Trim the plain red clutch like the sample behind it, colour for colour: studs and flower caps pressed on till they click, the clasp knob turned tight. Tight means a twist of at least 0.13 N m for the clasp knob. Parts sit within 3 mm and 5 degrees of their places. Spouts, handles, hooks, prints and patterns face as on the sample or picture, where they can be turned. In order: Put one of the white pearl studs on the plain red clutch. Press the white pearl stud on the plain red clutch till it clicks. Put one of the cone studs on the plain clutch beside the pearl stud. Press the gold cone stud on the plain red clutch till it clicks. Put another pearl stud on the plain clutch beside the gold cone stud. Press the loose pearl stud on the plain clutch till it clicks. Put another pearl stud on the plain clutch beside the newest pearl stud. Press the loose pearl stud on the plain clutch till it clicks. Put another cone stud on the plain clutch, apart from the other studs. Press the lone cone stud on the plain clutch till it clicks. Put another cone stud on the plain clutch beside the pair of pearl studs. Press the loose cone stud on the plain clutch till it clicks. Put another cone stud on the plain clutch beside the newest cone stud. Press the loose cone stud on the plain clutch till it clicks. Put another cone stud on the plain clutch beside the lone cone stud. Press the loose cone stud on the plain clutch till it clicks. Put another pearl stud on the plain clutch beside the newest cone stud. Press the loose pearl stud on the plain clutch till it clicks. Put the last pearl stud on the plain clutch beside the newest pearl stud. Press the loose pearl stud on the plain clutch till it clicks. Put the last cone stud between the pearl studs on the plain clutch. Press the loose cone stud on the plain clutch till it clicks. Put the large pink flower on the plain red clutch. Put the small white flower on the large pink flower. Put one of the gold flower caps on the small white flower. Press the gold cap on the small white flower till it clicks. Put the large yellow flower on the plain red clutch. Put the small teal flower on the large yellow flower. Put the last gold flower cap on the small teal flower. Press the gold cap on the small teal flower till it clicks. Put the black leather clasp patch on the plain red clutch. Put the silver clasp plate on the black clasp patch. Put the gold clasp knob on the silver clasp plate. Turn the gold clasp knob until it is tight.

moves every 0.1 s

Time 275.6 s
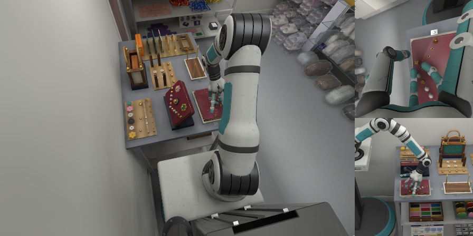C560 R566682383537582457448557564039t500473647i613464629m516522646r484522647l390464632e542556339 E488560

R502501502496499498500
R502501502496498498500
R502502501
R501501500498500499500
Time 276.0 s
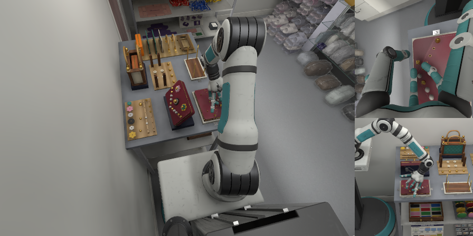C560 R566682384540579454448561560039t500473647i613464629m516522646r484522647l390464632e542559342 E488560

R501501499499500499500
hold
hold
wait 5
R503503497500498500500
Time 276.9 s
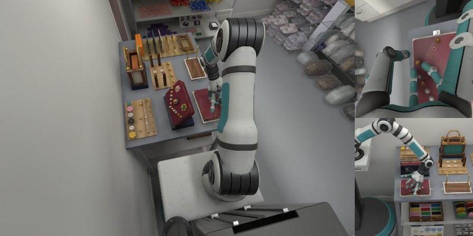C560 R566683384540579453449562560039t500473647i613464629m516522646r484522647l390464632e541560342 E488560

R505506494500497500500
R505508493500496500500
R505507495500497500500
R503506497
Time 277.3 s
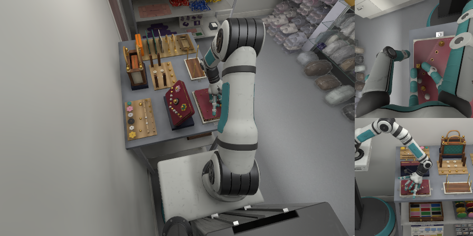C560 R568686382543579455446562557039t500473647i613464629m516522646r484522647l390464632e542560343 E488560

R501504498
R500502499
hold
Rt500502500m499499500r501499500l497499497
Rt500506500m497497500r503496500
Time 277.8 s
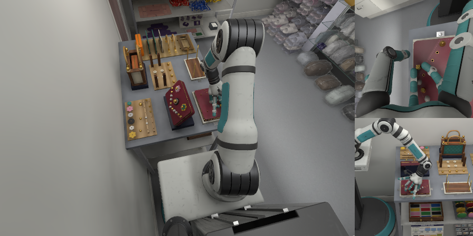C560 R568687382543579455446562557038t500473647i613464629m516522646r484521646l390464632e542561343 E488560

hold
Rt500505500m497497500r503496500
Rm497496500r503497500
Rt500503499i499500501m499499499r501499499l498499498
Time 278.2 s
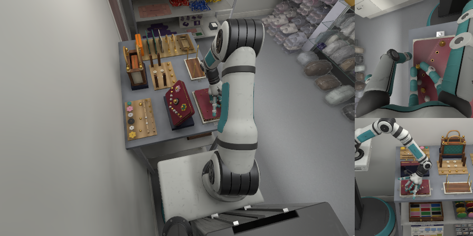C560 R568687382543579455446562557027t500480647i613464629m513518647r487517647l390464632e542561343 E488560

Ri498500502l499500499
Rt500500499i500499500m498498500r501499500l496499496
Rt500499500r502499500l496499496
Ri501500499l496499496
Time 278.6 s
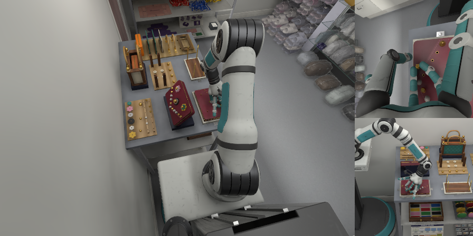C560 R568687382543579455446562557025t500481646i612463630m513517647r487517647l390464632e542561343 E488560

Rm497498500r502499500
Rr502499500l498499497
R501498499m497498499r503499500
R501496499i502499498l498499498
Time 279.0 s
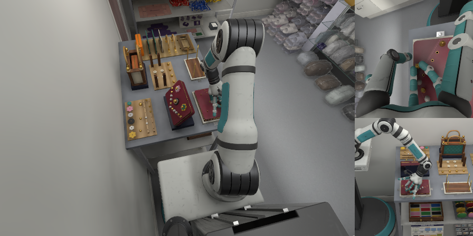C560 R568687382543579455446562557024t500480646i611464631m512516647r487516647l391465633e542561343 E488560

R501493499l498499498
R500492499
R500492499l496499496
R500494499r503500499
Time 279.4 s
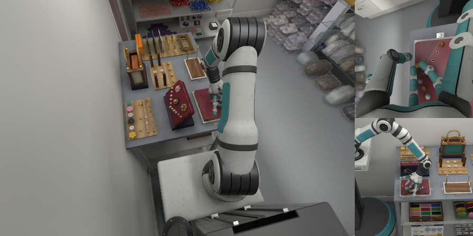C560 R568684382543579455446562557024t500480646i613463629m512515647r488516647l391465633e542559342 E488560

R501495499m497500498
Rm496500498
hold
Rr504500498
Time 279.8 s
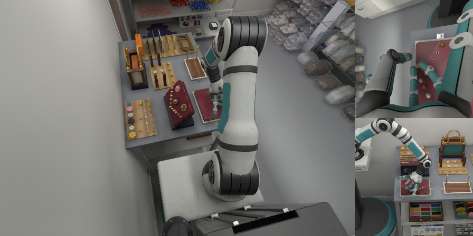C560 R568683382543579455446562557024t500480646i613463629m512516647r488516647l391465633e542558341 E488560

hold
R500499499501500500500
R500498499503502500500
R500497499505505499500
